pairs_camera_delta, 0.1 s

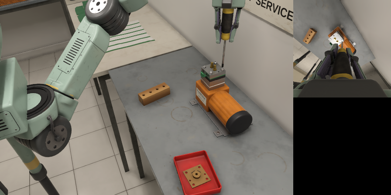R 234 -185 775, 11 76 64, 94 13 -31, 24. Base. Camera 665, -11 -76 -64

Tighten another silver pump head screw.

position x=-1 y=+0 z=-1 rotation rx=-3.4 ry=-23.4 rz=-19.9 grip=-24 | base forward=+0 left=+0 turn_left=+0.0
